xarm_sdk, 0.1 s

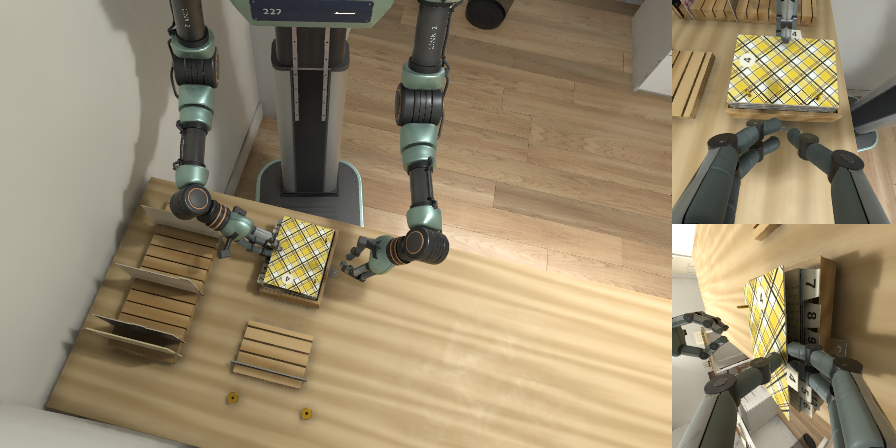R 425 -90 77, 19 74 -65, -16 -63 -76, 5, tips 0 -11 144, 12 12 146, -12 11 146. L 470 93 100, -16 -60 -79, -97 26 0, 7, tips 0 12 145, 12 -11 147, -12 -12 147. Base. Camera 908 -8 1245, -42 5 -90, 2 100 5
right.set_servo_cartesian([424.9, -90.0, 76.6, -130.3, 0.0, -14.4])
right.set_gripper_position(34)
right.move_thumb(0.0, -10.6, 144.5)
right.move_index(11.5, 11.7, 145.6)
right.move_middle(-11.5, 11.4, 146.2)
left.set_servo_cartesian([470.2, 92.8, 100.4, 179.9, -38.1, -104.8])
left.set_gripper_position(44)
left.move_thumb(0.0, 12.2, 145.4)
left.move_index(11.5, -11.3, 146.8)
left.move_middle(-11.5, -11.6, 146.7)
base.move(0.0, 0.0, 0.0)

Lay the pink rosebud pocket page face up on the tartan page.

right.set_servo_cartesian([420.6, -103.2, 77.8, -137.1, 0.0, -14.9])
right.set_gripper_position(31)
right.move_thumb(0.0, -10.7, 144.5)
right.move_index(11.5, 10.6, 145.6)
right.move_middle(-11.5, 10.4, 146.2)
left.set_servo_cartesian([470.1, 92.9, 100.5, 179.9, -38.1, -104.8])
left.set_gripper_position(43)
left.move_thumb(0.0, 11.6, 145.6)
left.move_index(11.5, -10.7, 146.7)
left.move_middle(-11.5, -11.7, 146.6)
